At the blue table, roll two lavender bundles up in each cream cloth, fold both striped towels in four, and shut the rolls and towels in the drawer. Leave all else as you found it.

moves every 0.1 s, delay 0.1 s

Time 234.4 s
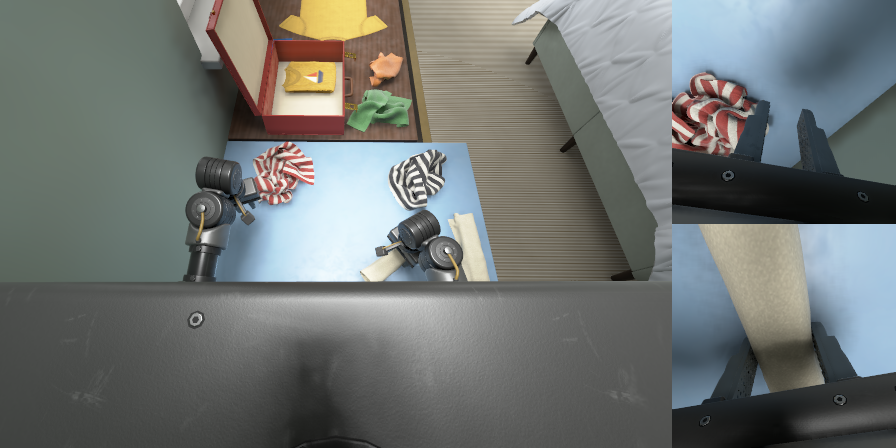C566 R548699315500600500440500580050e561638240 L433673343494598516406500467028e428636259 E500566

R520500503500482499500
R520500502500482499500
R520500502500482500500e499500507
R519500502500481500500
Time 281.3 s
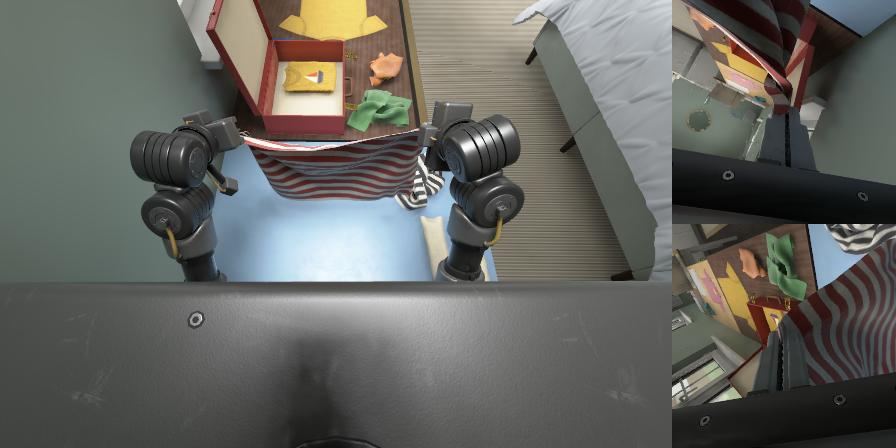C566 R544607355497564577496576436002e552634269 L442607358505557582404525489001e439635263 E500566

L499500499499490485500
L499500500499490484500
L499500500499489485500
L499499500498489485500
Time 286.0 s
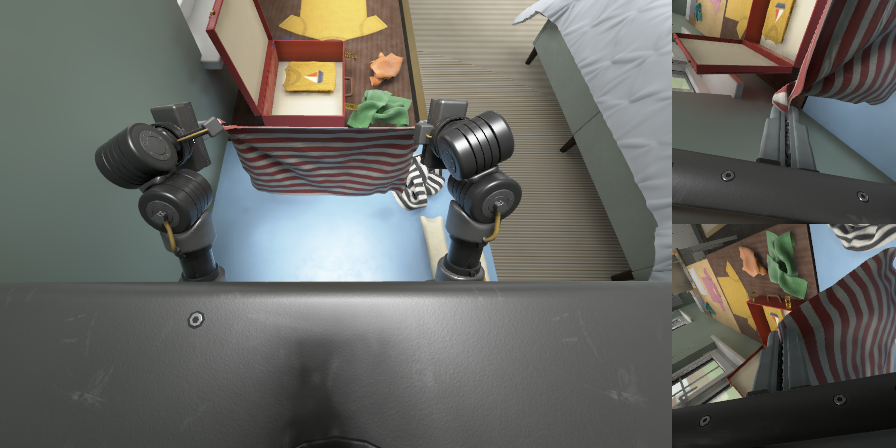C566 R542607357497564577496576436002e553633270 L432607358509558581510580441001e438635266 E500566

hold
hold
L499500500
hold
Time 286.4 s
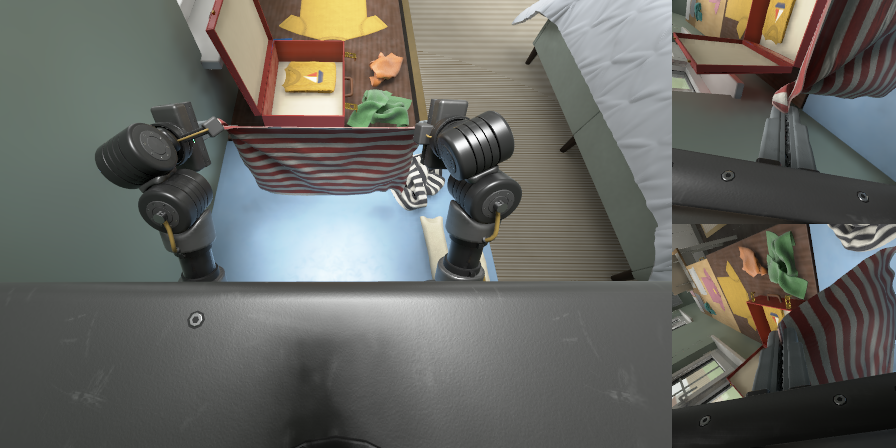C566 R542607357497564577496576436002e553633270 L432607357509558581510580441001e438635266 E500566

L499499500
hold
hold
hold
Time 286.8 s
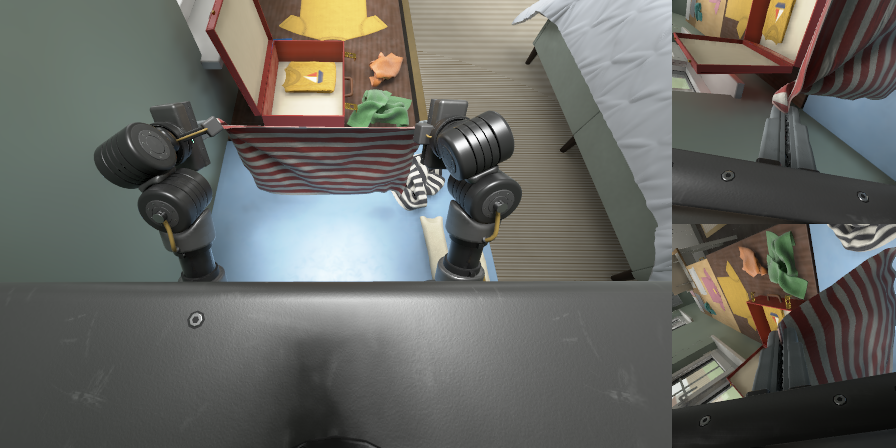C566 R542607357497564577496576436002e553633270 L432607358509558581510580441001e438635266 E500566

hold
hold
hold
hold
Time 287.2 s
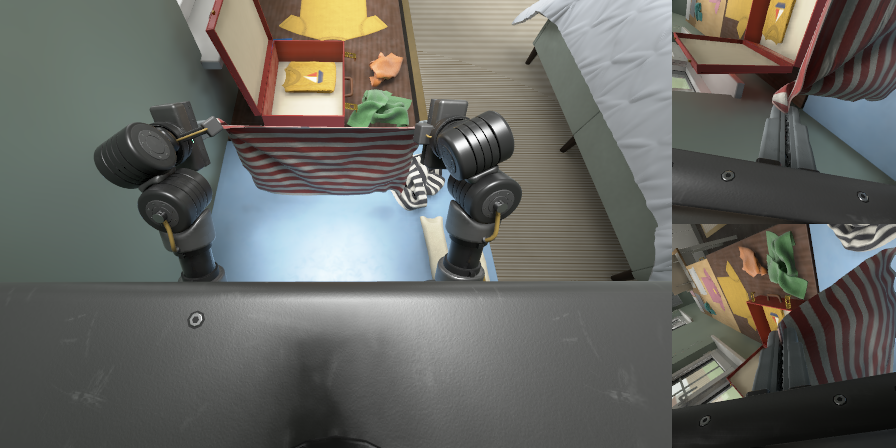C566 R542607357497564577496576436002e553633270 L432607358509558581510580441001e438635267 E500566

hold
hold
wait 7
R500510498495500500500 L500511499492500501500
R500521497489500500500 L500522497485501503500
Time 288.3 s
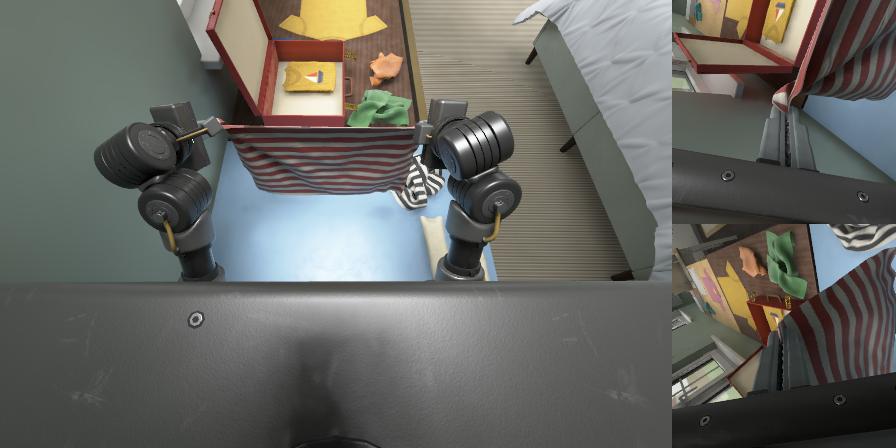C566 R542608356497566575496575434002e552633270 L432608358509561579510578438001e436635267 E500566

R499527495486500500500 L499527495481502504500
R499525493486499500500 L499526493481502503500
R500522490489499500500 L500523490485502502500
R501520487491500500500 L500520487490501501500
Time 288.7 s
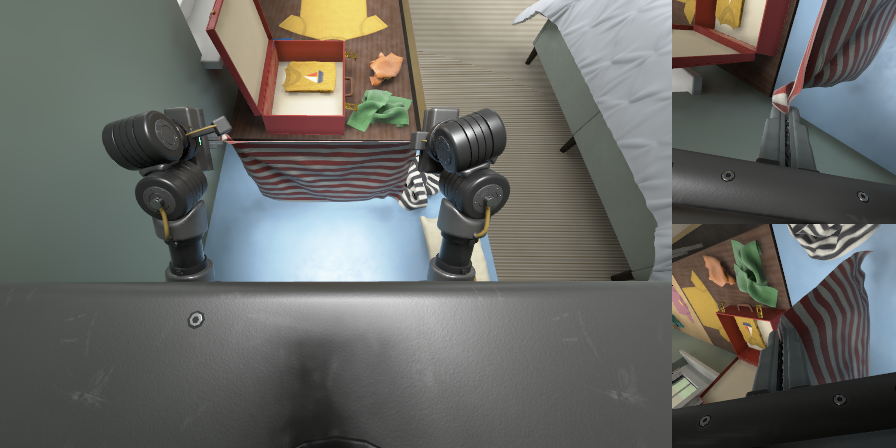C566 R542619353496579562497562421002e548633268 L432619355507578562505561421002e429634270 E500566

R501518483494500500500 L501518483493500500500
R501516481494500500500e503504485 L501516481494500500500
R500516481494500500500e509505485 L500516480494501500500
R499517481494500500500e509505484 L499517481494501500500
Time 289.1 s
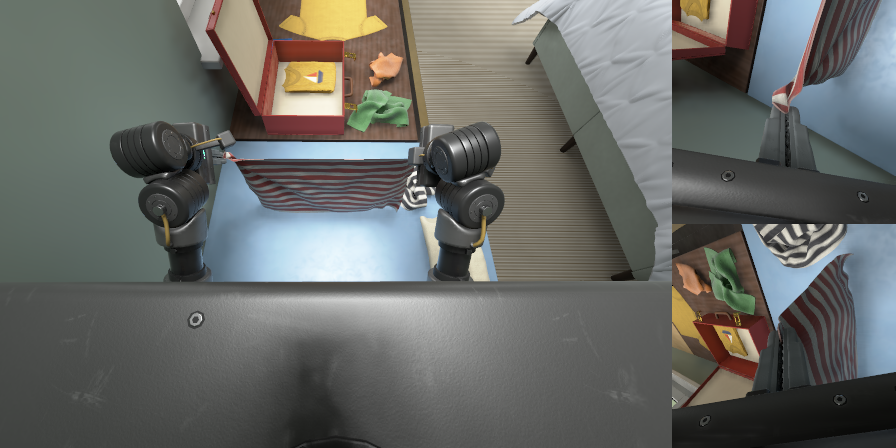C566 R542625348496583556497555417002e547634265 L432625349508583555504555417001e428635266 E500566

R500519480494499500500 L499519481494500500500
R500520479494499500500 L500519479494500501500
R500520478494500500500 L500519477494501500500
R500520477494500500500 L499520477494501500500
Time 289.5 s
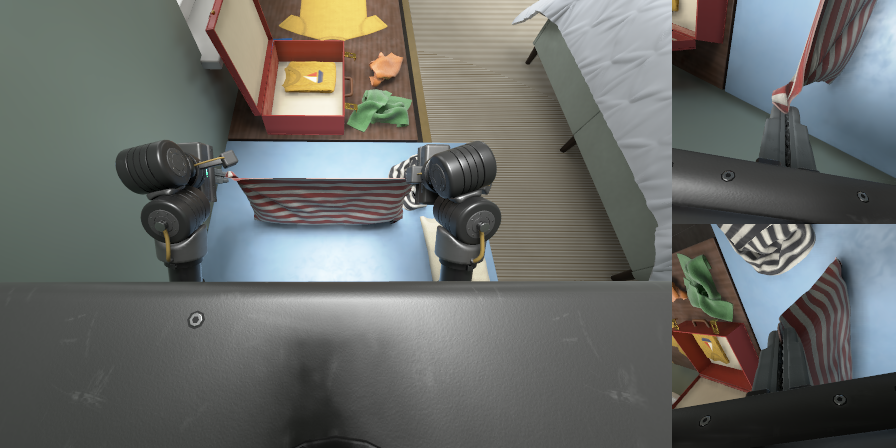C566 R542633339495587549497548413002e550636256 L432633340508587548503548412001e428636258 E500566

R500520477494500500500 L499521477494500500500
R501521477493500500500 L500522477494500501500
R501521478494500500500 L500521478494501500500
R500521477494499500500 L500521478494501500500
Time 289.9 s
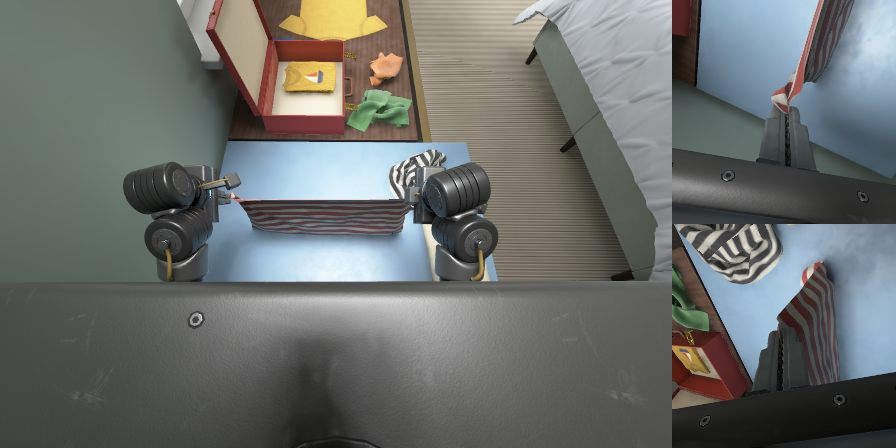C566 R542641330495591541497541409002e550637247 L432641331508591541503541409002e428638248 E500566

R500521477494499500500 L500521477493500500500
R500521477494500500500 L500521476493500500500
R500521477493500500500 L499521477494501500500
R500520477493500500500 L499520478494501500500
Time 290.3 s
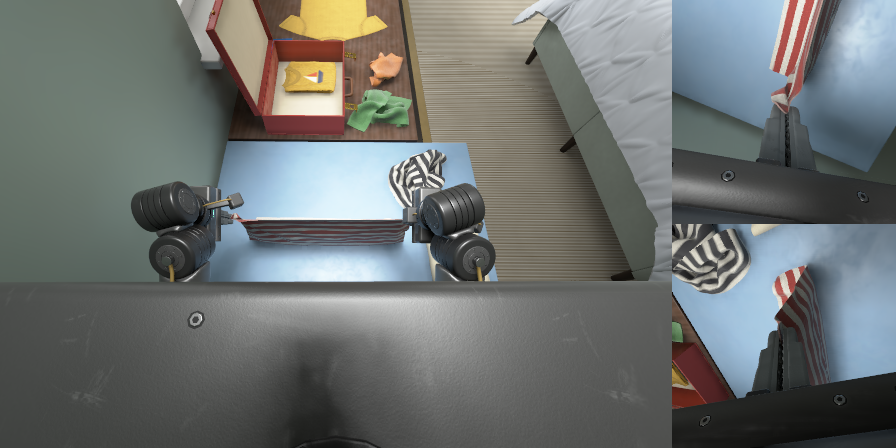C566 R542650321495594533498533406002e551637238 L432650322509594532502532405001e429638239 E500566

R500521477494499500500 L500521478494500501500
R500519479495499500500 L500519479494500501500
R500513486496500500500 L500512485
hold
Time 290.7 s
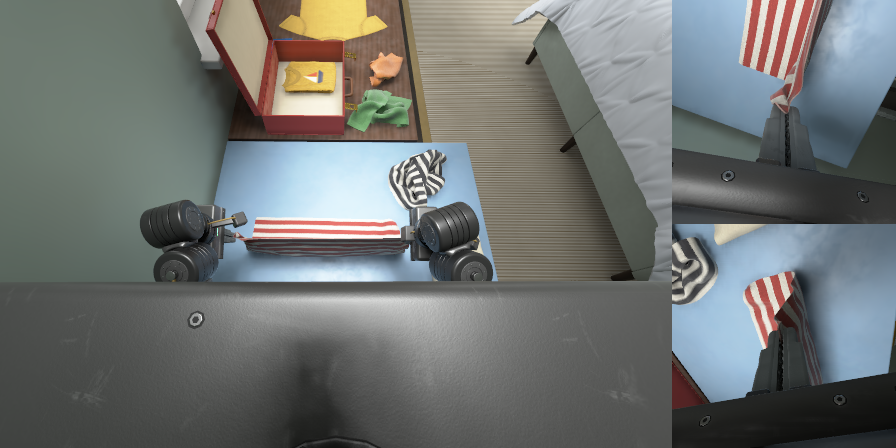C566 R542658312495597525498525403002e552636228 L432658313508597524501524403001e430637229 E500566

L499501500
hold
L500500501
hold
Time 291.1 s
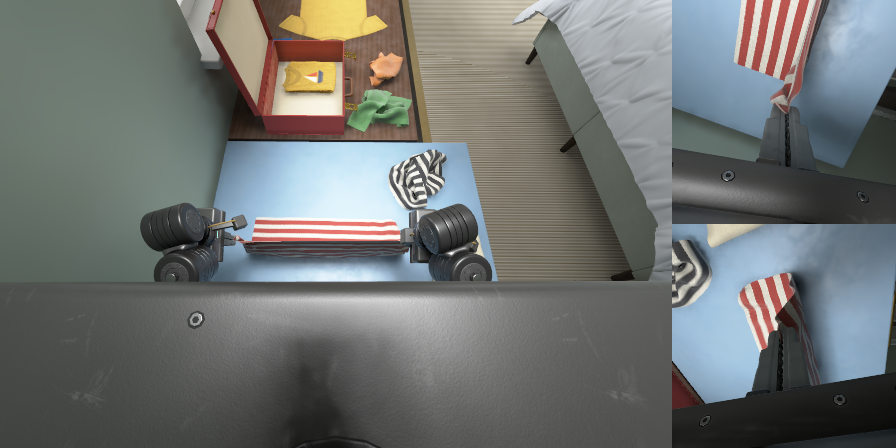C566 R542658311495597525498524403002e552636228 L432658312508597524501524403002e430637229 E500566

hold
hold
hold
hold
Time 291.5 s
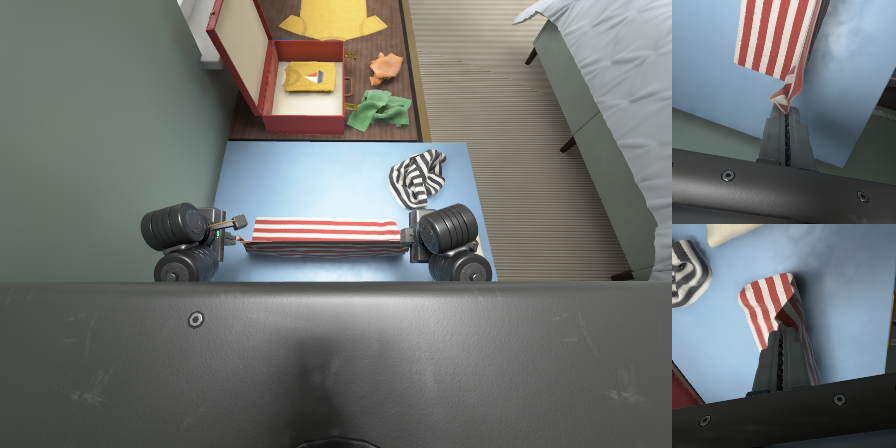C566 R542658312495597525498525403002e552636228 L432658313508597524501524403001e430637229 E500566

hold
hold
R500504507497499500500 L500505508497500500500
R500509515494499500500 L500510516493501500500
R500513521492500500500 L499513522491501500500
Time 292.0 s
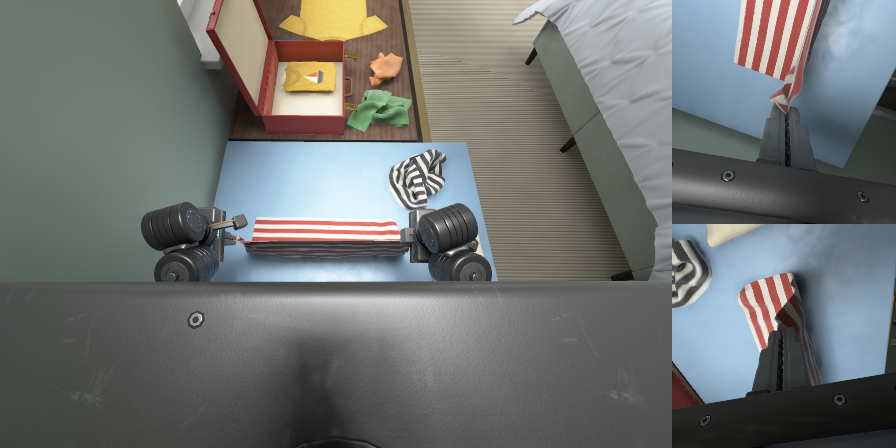C566 R542659314495597522499522403002e551637233 L432660315508597522501522402001e429638235 E500566

R501513521491500500500 L499512522491501500500
R501512518491500500500 L500512520492501500500
R500511516492500500500 L500512518492500500500
R500513515493500499500 L500513516493500501500
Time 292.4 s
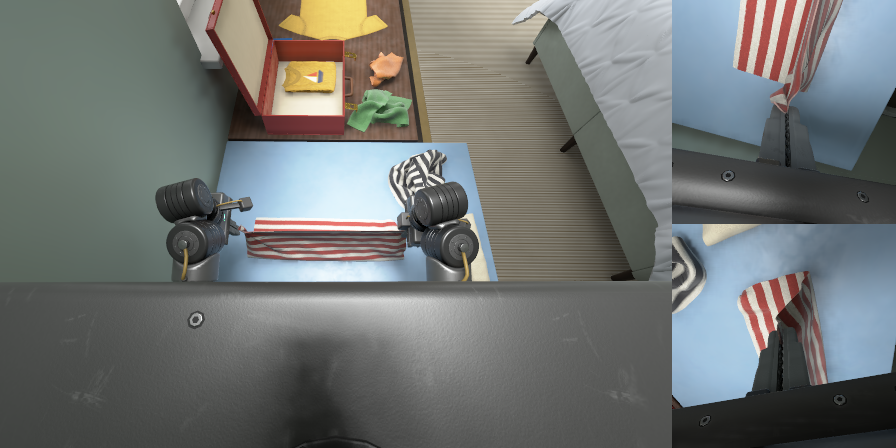C566 R542664320494599511499511401002e549637241 L432664321509599511500511401002e429638243 E500566

R501514514494499499500 L500513516494501501500
R501515514494499499500 L500515516494501501500
R500514513494500500500 L500515515494500501500
R500514512494500499500 L500515514494500502500
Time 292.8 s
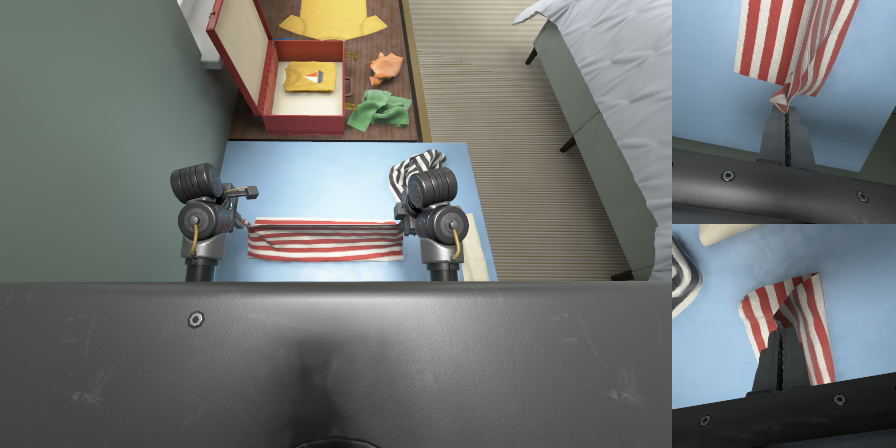C566 R542670326495600502500502400002e549637251 L432670329508600501499501400002e429637254 E500566

R500514512494500499500 L500514514494500502500
R500515512494500499500 L500515514494500501500
R500517512494500500500 L500516514494501501500
R501518511493500499500 L500517513494501502500
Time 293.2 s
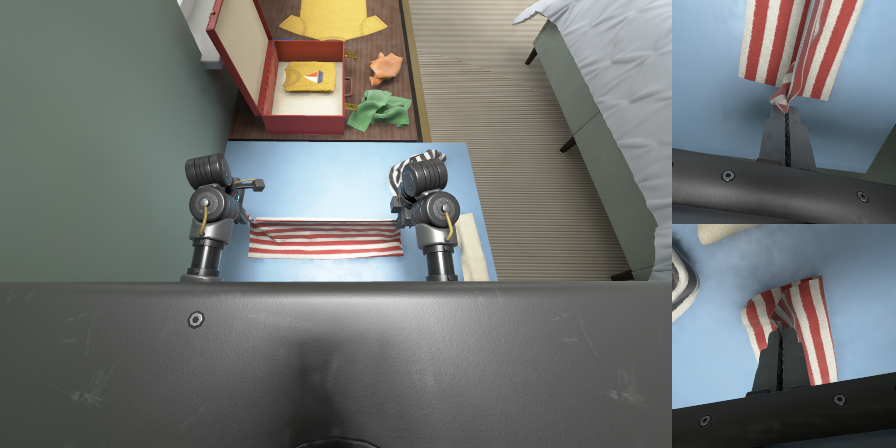C566 R542676332497600493500493400002e550636260 L432676335506600492499492400001e429636263 E500566

R501518511493500499500 L500518513493500502500
R500518510492500499500 L500519512492500502500
R500519510492500499500 L500519512492500501500
R500520510492500499500 L500520512492501502500
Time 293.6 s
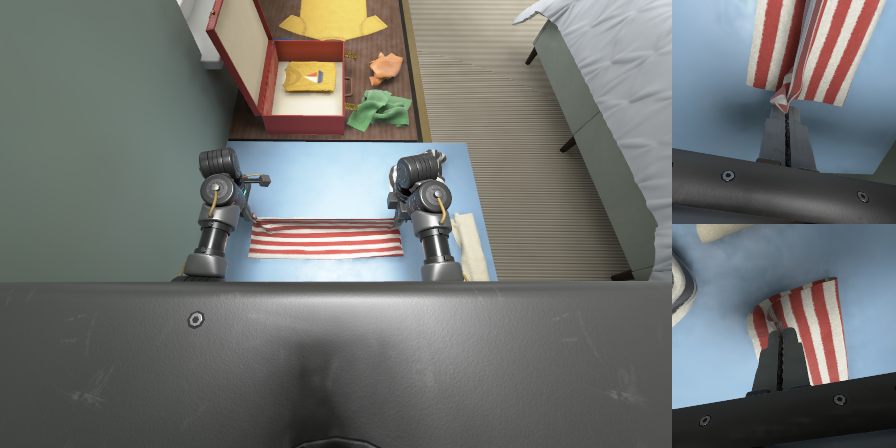C566 R542684336498598483500483402002e551634269 L432684340503598482499482402001e430633273 E500566

R500519509493499499500 L499519512493500502500
R500511506495499500500 L500511508496500501500
hold
hold
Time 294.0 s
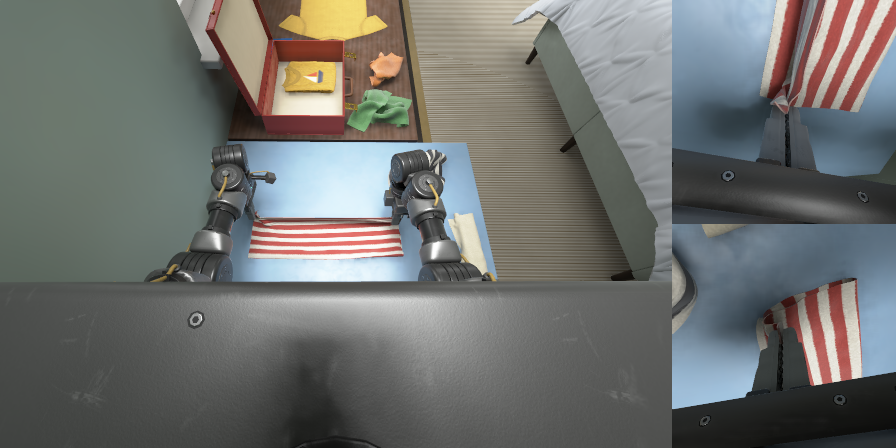C566 R542691339499596472500472404002e552630277 L432691344502596472499472404001e432629282 E500566

R500499498
hold
hold
hold
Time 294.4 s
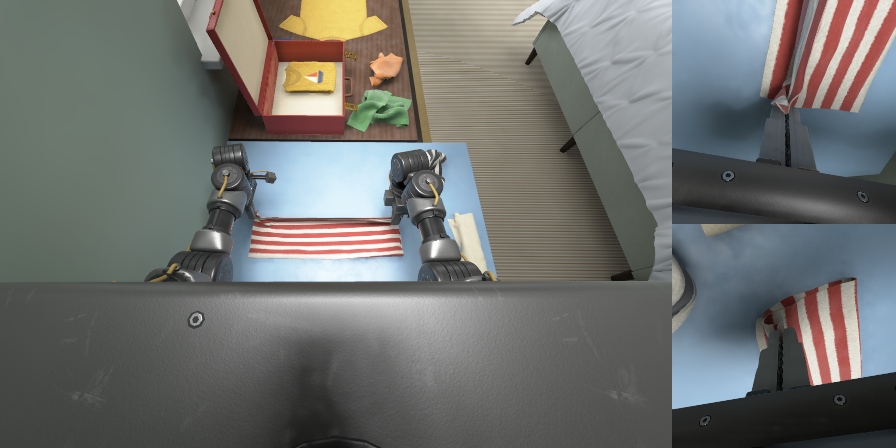C566 R542691340499596473500473404002e552630278 L432691345502596473499473404001e432629283 E500566

R501500501 L500501500
hold
hold
hold
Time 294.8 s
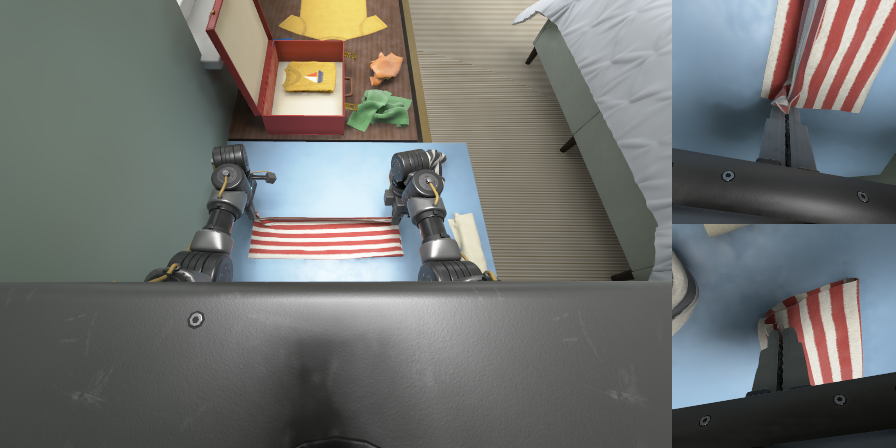C566 R542691340499596473500473404002e552630278 L432691344502596473499473404001e432629283 E500566

R500493494503500500500 L500492494503500500500
R501485488506501500500 L500484487506500499500
R501480483508501500500 L500480481507500499500
R501479481508500501500 L500479479508500499500
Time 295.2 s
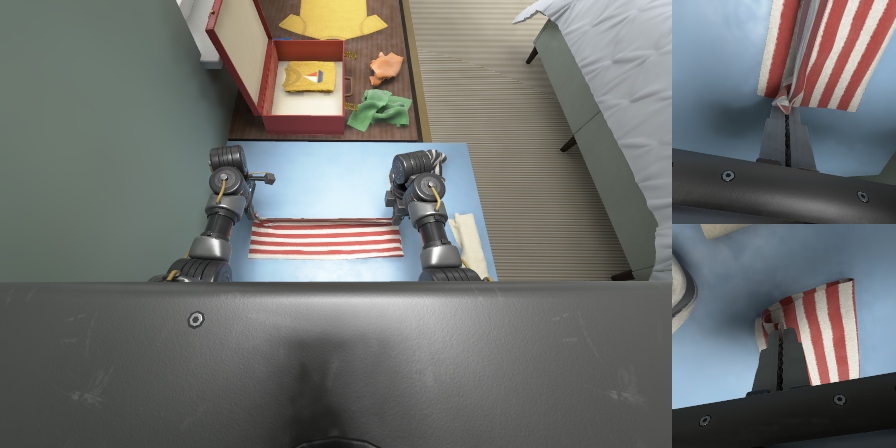C566 R542688337498597477500477403002e552632272 L432688342502597477499477403001e431631277 E500566

R500480483508500501500 L501480481508500499500
R501481485507500501500 L501480482507500499500
R501481485507500500500 L501480483507500499500
R501481484507500500500 L500481482507500499500
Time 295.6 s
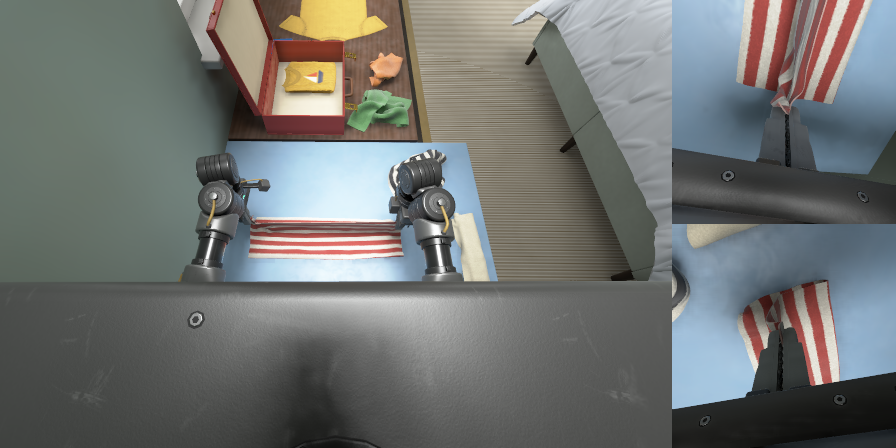C566 R543679330497599490500490401002e550636258 L433679334504599489499489401001e428636262 E500566

R500481482508500501500 L500481480508499498500
R500482480509500501500 L499481479509499498500
R500483480509500501500 L500481479509499499500
R500483480509501500500 L500481479509500499500
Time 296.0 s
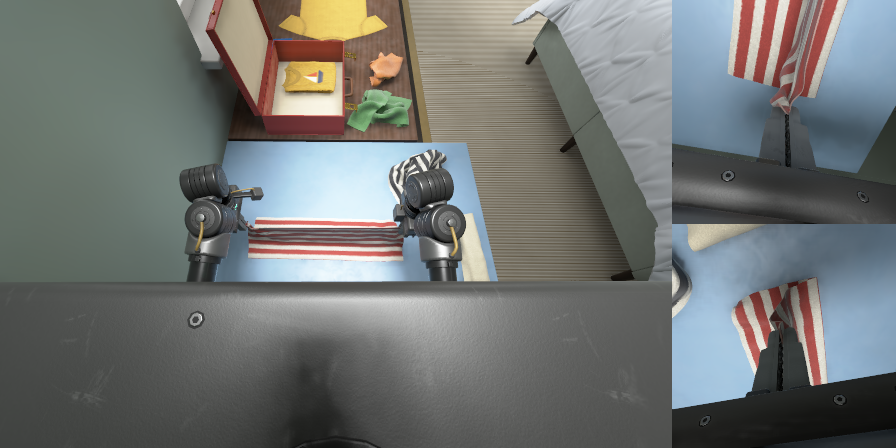C566 R543672324496600500500500400002e550637249 L433672327506600500499500400001e428637253 E500566

R500483480509501501500 L500481479509500499500
R500483480509500501500 L499481478509499499500
R500483480509500501500 L499481478509499499500
R500485481509500500500 L500483480508499499500
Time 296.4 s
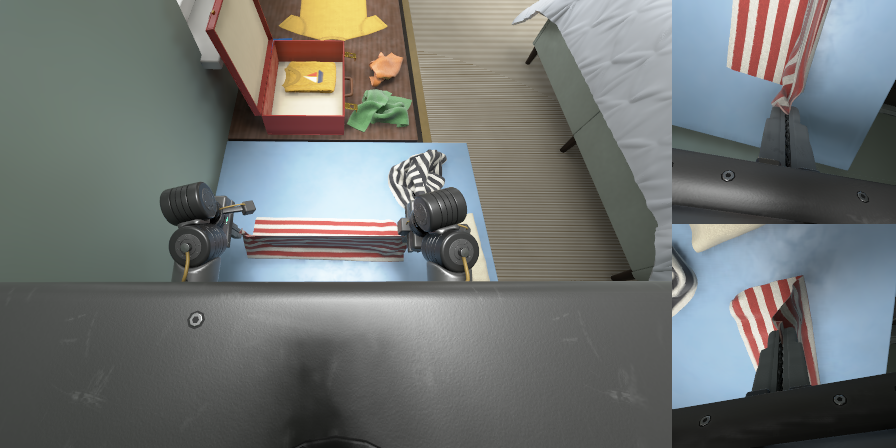C566 R543664315495599514499514401002e550637233 L432663317508599514500514401001e427638236 E500566

R500496484 L500493484505500499500
R501510488502500500500 L500505489502500500500
R500517490 L500512493
R500517492 L500513495
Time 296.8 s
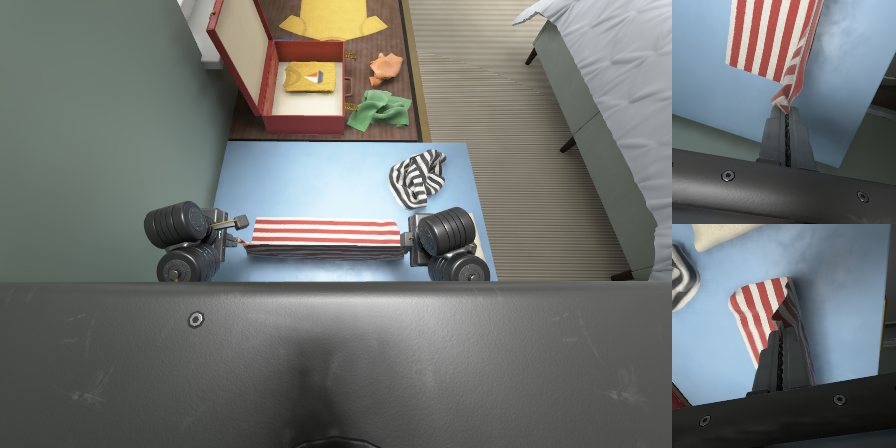C566 R543663309495598521499521402002e553636226 L433661312509597521501521402001e428637230 E500566

R500514500498500500500 L500512502498500500500
R500511508496500500500 L500511510496500500500
R500508514495500500500 L500510518496500500500
R500509516495500500500 L499510520495501500500
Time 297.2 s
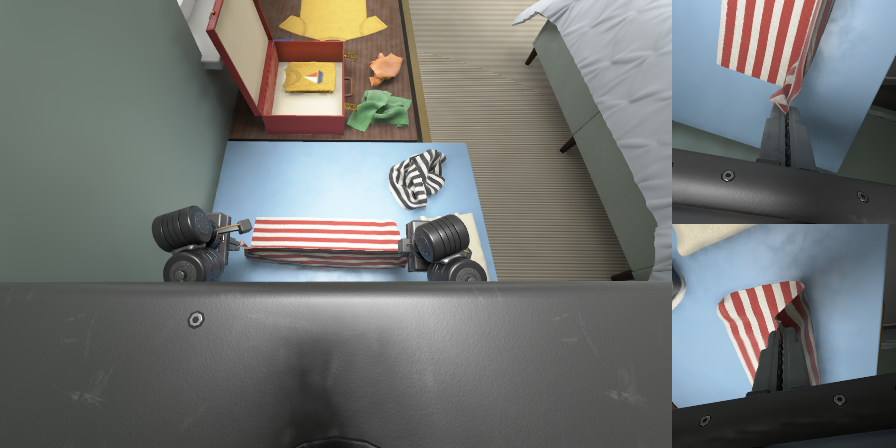C566 R542669309495598518499518402002e554636226 L433665312509598518501518402001e429637230 E500566

R501512517493500500500 L500513521493501501500
R500515520492500499500 L500517522492501502500
R500516522491499499500 L500519524491500502500
R501516523490499499500 L500520525491500502500
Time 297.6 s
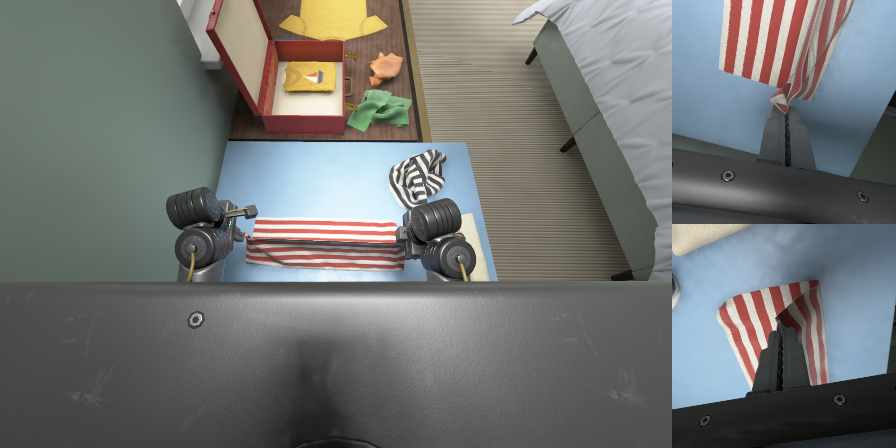C566 R543674315495600509499509400002e551637236 L433671320508599509499509400001e429638242 E500566

R500516523490500499500 L500519525490501502500
R500516522491500499500 L500519524490501502500
R501516520491500499500 L500518522491500501500
R501516517491500499500 L500518519492500501500
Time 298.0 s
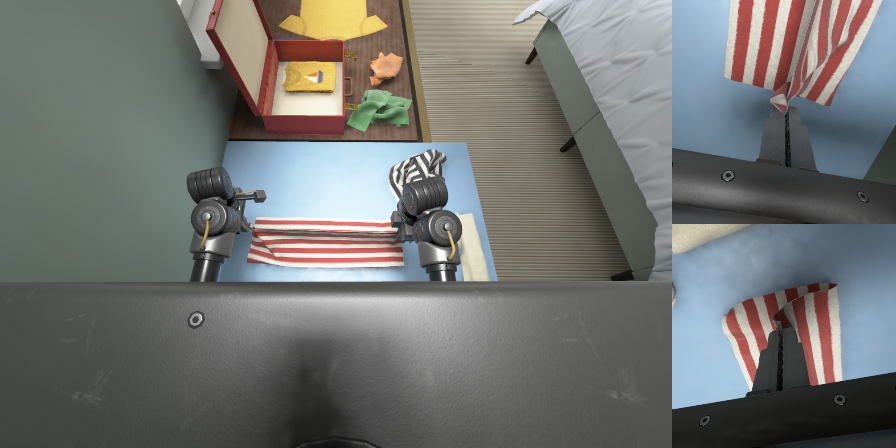C566 R543681325497600495500495400002e551637251 L433679330505600494499494400001e429637257 E500566

R500516517491500499500 L500518518492500502500
R500516517491500499500 L500518519491501502500
R500516518491500499500 L500518519491501502500
R501515516492499499500 L500516517492500502500
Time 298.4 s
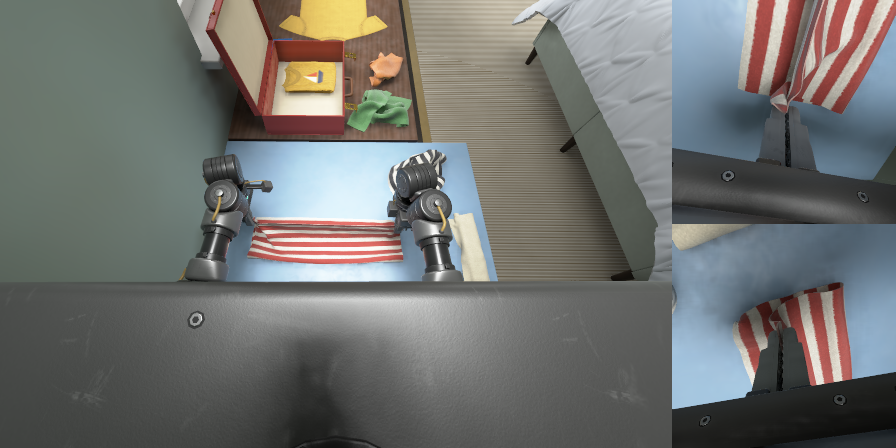C566 R543688333498598480500480402002e552634269 L433688339503598480498480402001e431632275 E500566

R501509510 L500510511495500501500
R500503503499500500500
hold
hold
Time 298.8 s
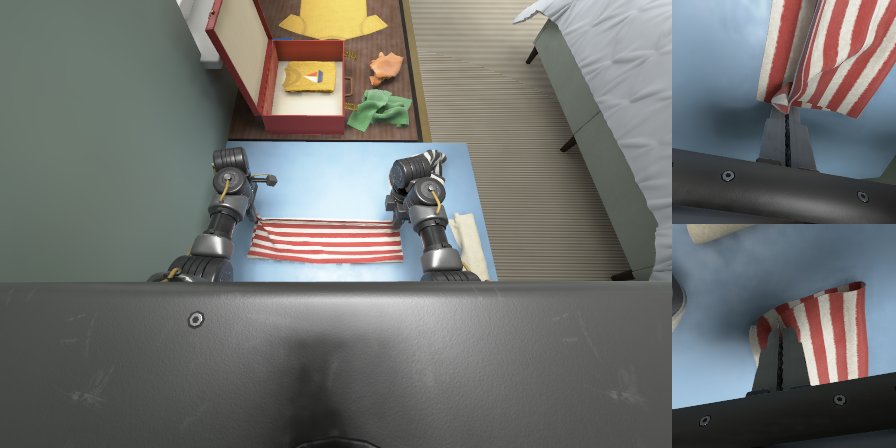C566 R543692336499597475500475403002e552632273 L433692343502597474499474403001e432630280 E500566

R500499500
hold
R500500501499500500500
R500500500
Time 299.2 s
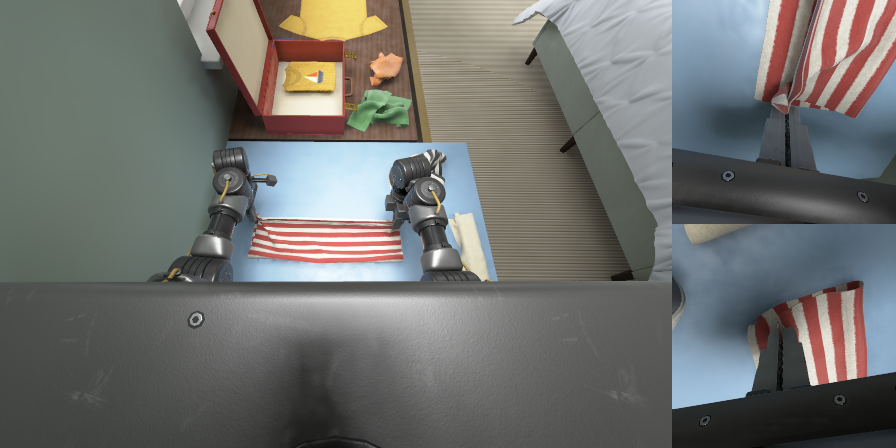C566 R543691336499597475500475403002e552632273 L433691343502597474499474403001e432630280 E500566

hold
hold
hold
hold
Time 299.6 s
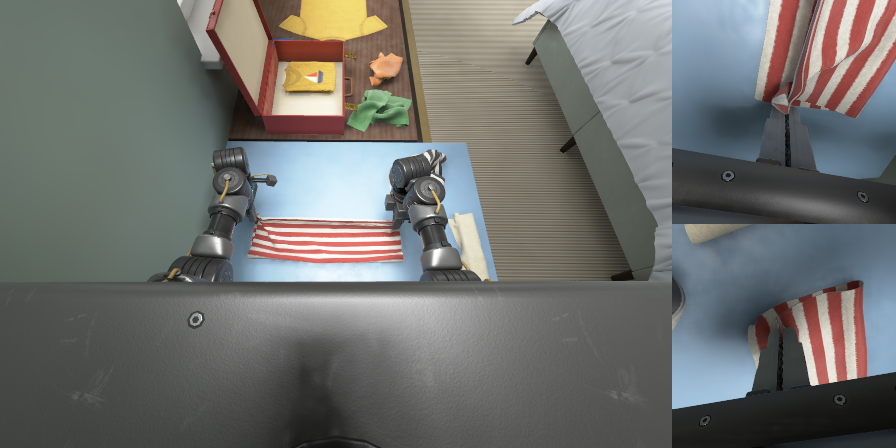C566 R543691336499597474500474403002e552632274 L433691343502597474499474403001e432630280 E500566

R501505504 L500506503499500501500
R500510507499500499500 L500512506
R500513509 L500515508499500501500
R500512509499500499500 L500515508499500501500
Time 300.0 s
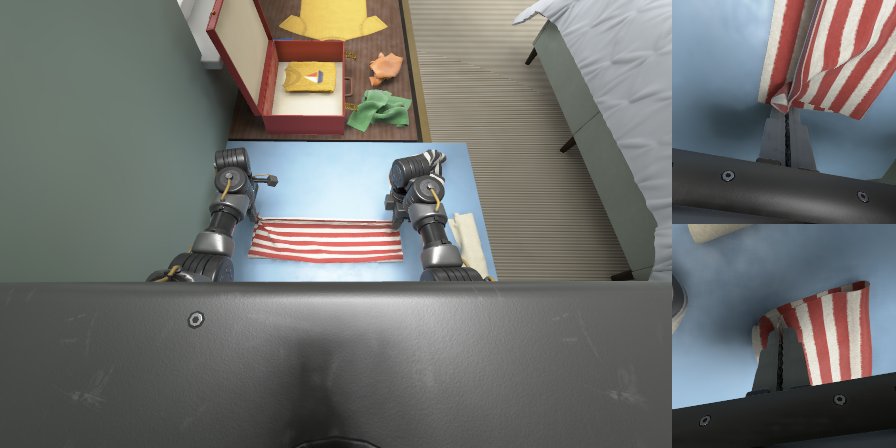C566 R543693338499596474500474404002e553631276 L433694344501596473499473404001e432629283 E500566

R500508506 L500509505
hold
hold
hold
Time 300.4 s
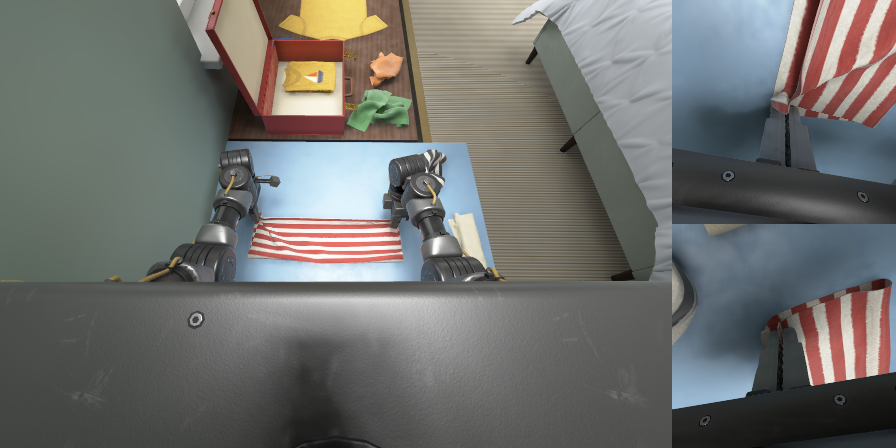C566 R543697340500596473499473404002e553630279 L433698346500596472499472404001e433627285 E500566

hold
hold
hold
R500500499
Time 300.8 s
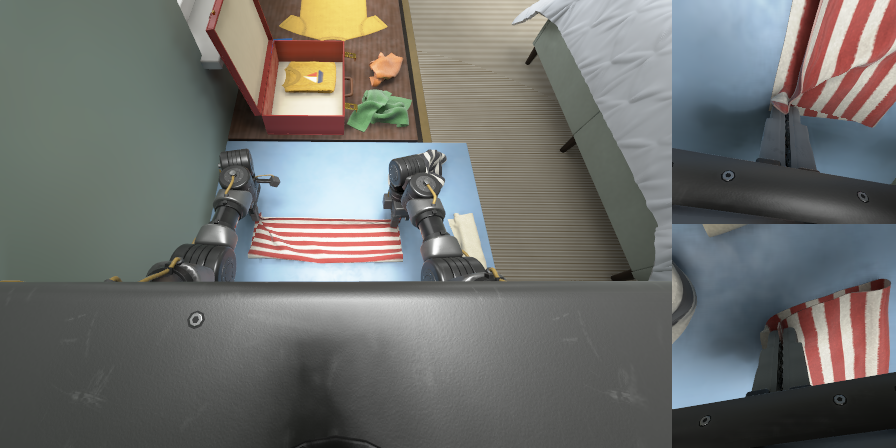C566 R543697340500596473499473404002e554630279 L433698346500596473499473404001e433627286 E500566

hold
hold
hold
R500500500500500500510 L500500500500500500510
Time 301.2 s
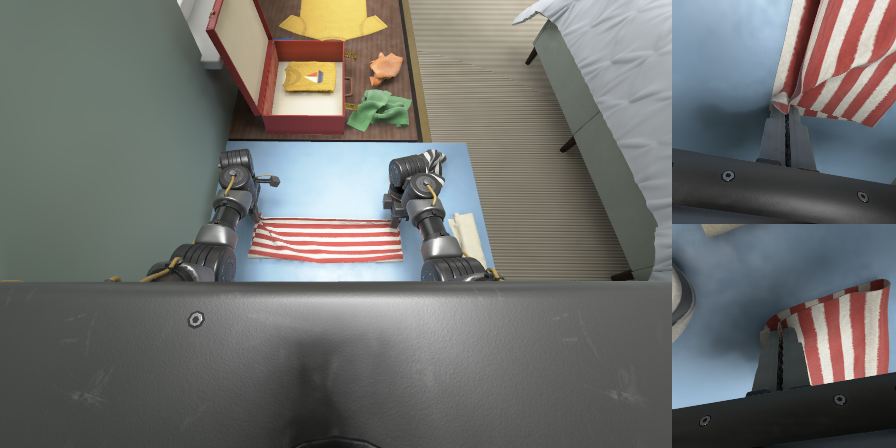C566 R543697340500596473499473404002e554630280 L433698346500596473499473404001e433627286 E500566

R500500500500500500507 L500500500500500500507
hold
L500500500
hold
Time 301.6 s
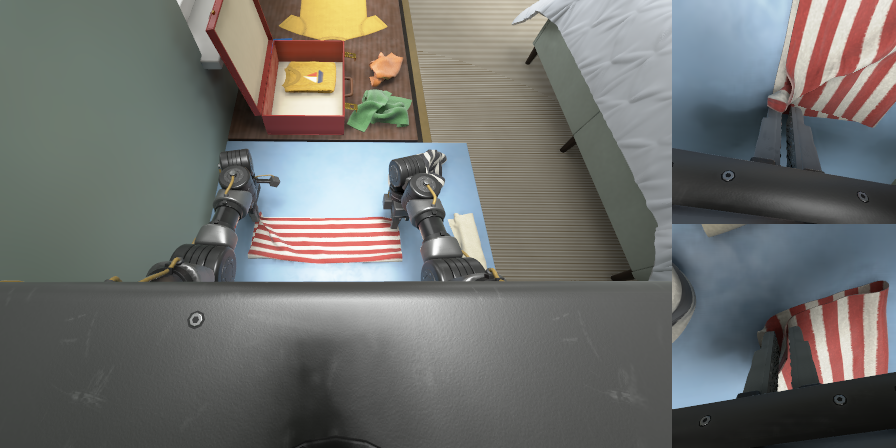C566 R543697340500596473499473404008e554630279 L433698346500596473499473404007e433627286 E500566

hold
R500500500500500500508 L500500500500500500509
hold
hold
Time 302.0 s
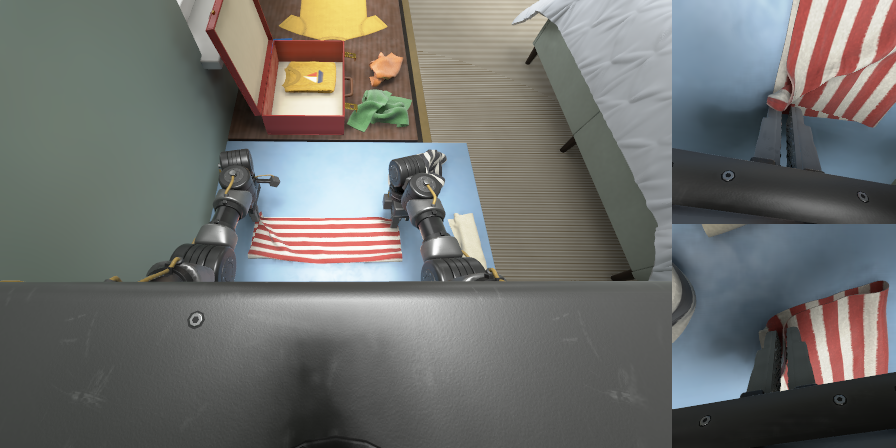C566 R543697340500596473499473404010e554630279 L433698346500596473499473404007e433627286 E500566

hold
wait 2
L500500501
R500499505 L499500505
R500499510 L498499510
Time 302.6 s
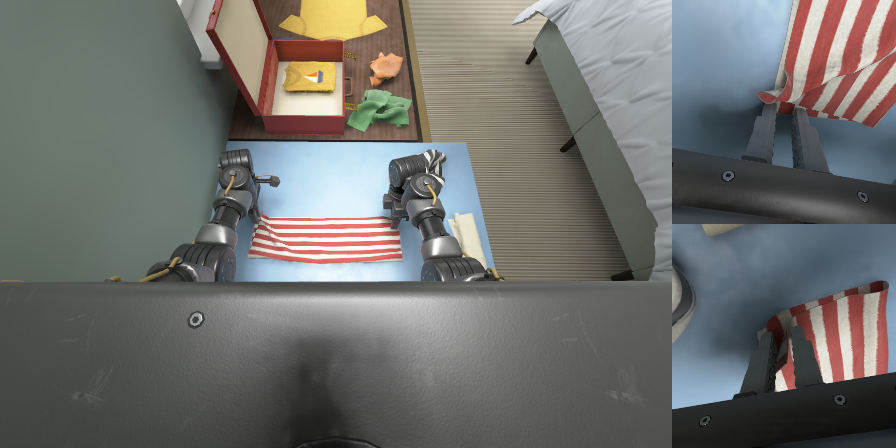C566 R543697340500596473499473404016e554630279 L433698346500596473499473404016e433627286 E500566

R499499514 L498499513
R499499514 L498500513
R499499514 L498500513
R499497513500500500505 L498498512500500500504
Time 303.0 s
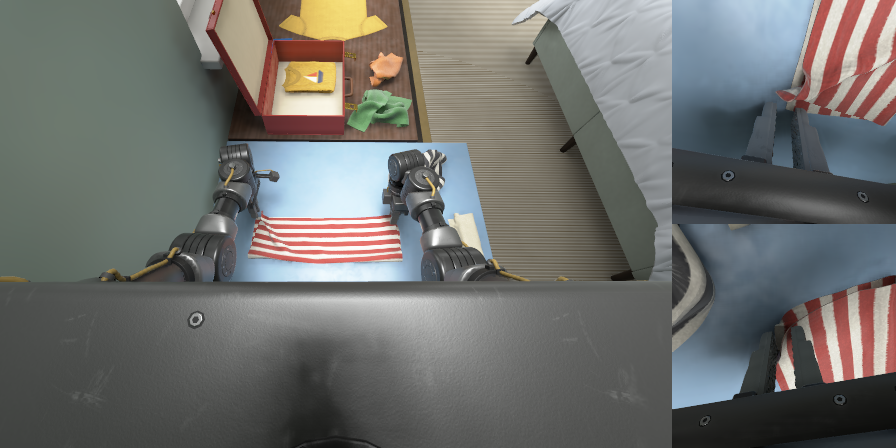C566 R542696345500596473499473404016e554627286 L432698351500596472499472404016e433623292 E500566

R499490511502501500500 L499493511502502500500
R500482509504503500509 L501488508504503500509
R501477507505504499500 L501486505505504499500
R501476507505504499504 L502485505505504499505
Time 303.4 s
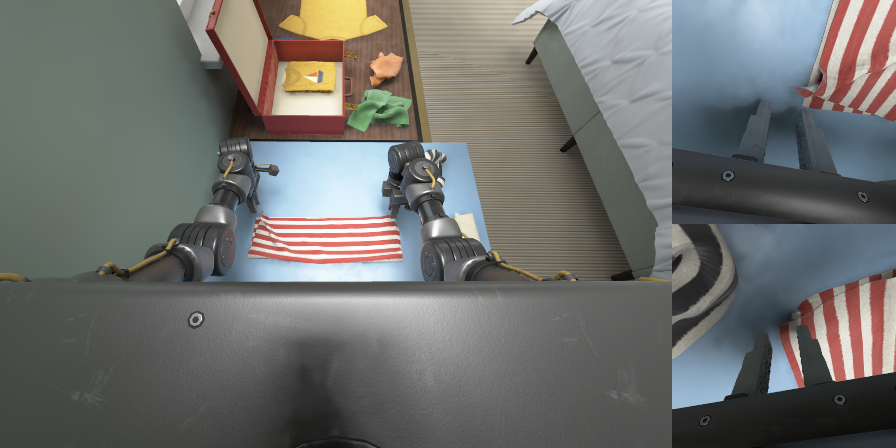C566 R542693349500597475498475403025e553626287 L432695355500597475497475403025e433622294 E500566

R500477507505504499500 L502485505505504499500
R500479508504504499500 L502487506505504499500
R500487505 L501492504
R500494502501501500500
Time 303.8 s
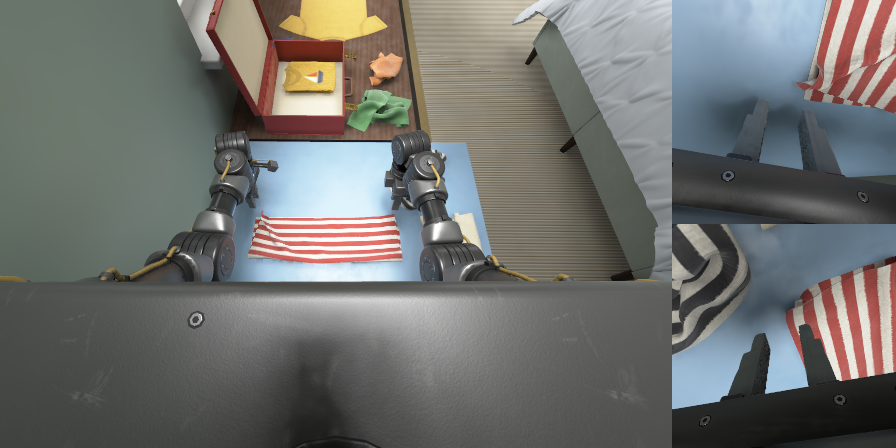C566 R542683353500598482491482402029e553627286 L433689358500599483491483402030e433625291 E500566

hold
hold
hold
hold
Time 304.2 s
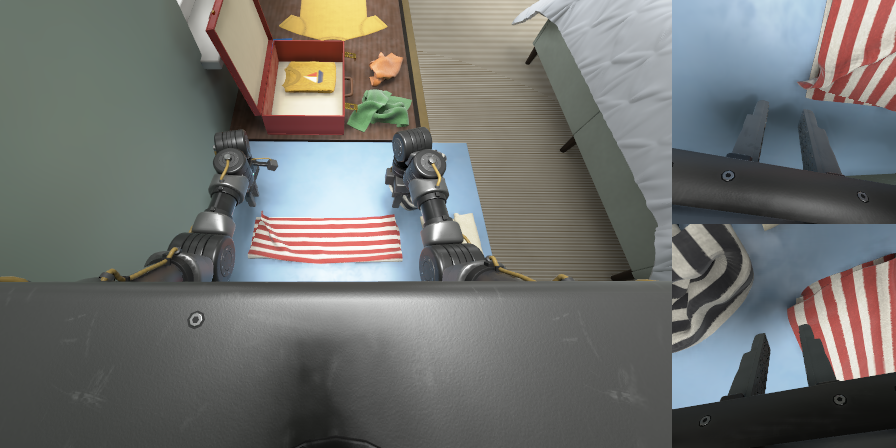C566 R542682353500599483491483402029e553627286 L433689358500598483491483402030e433625291 E500566

hold
L500499499
hold
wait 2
L511500495501508499500
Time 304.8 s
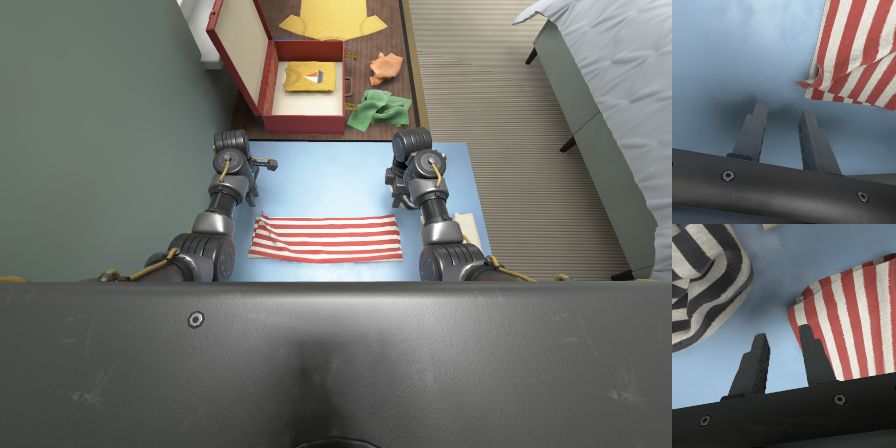C566 R542682353500599483491483402029e553627286 L433688358500598483491483402030e433625290 E500566

L522499489503516498503
L528499485504520498500
L527498486503519498500
L527498486503519498500
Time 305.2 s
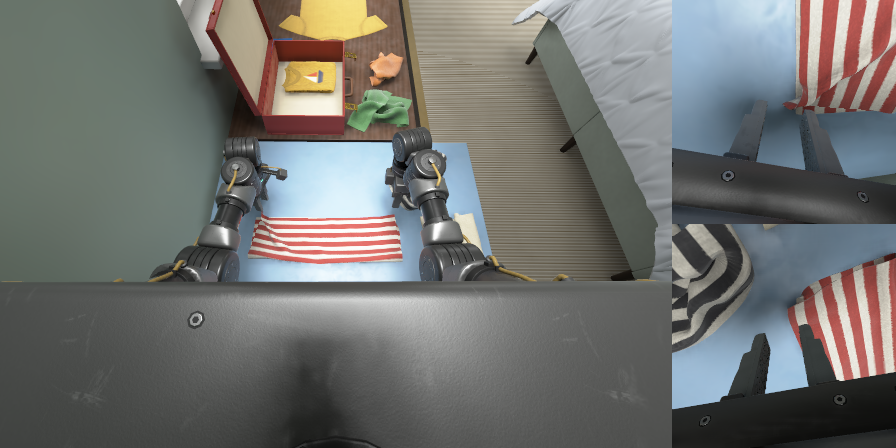C566 R542682353500599483491483402029e553627286 L442688353499599487467487407033e435629283 E500566

L527499487503520498500
L527500486503520498500
L526499487503519497503
L527498486503519497500
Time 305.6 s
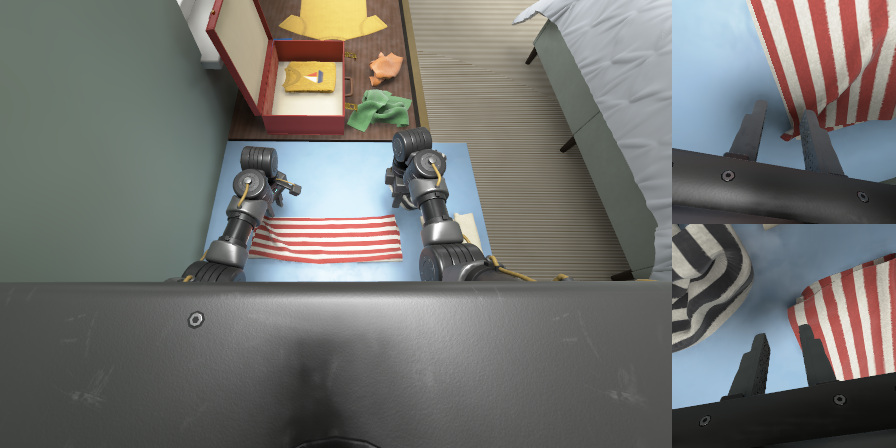C566 R543682353500599483491483402029e553627285 L453687347499600492442493419036e439632275 E500566

L526499486503519498500
L526503486502519498500
L524506487502519499500
L523508488501518499500
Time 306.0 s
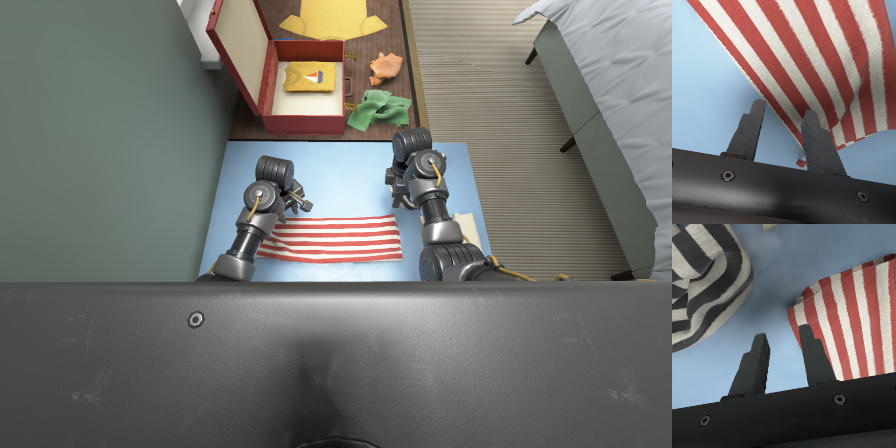C566 R542682353500599483491483402029e553627286 L462688342500600495424497435036e441633271 E500566

L523508488501518500500
L523507488501518499500
L523508487501518499500
L523508487501518499500
